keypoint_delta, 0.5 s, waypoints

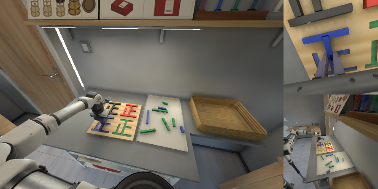R -270 566 406, 0 100 0, 99 0 -17, 13. Base. Head 3 38. Camera 599, 0 62 79, 100 0 0

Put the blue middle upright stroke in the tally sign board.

R500503501489500500511500496 B500500500
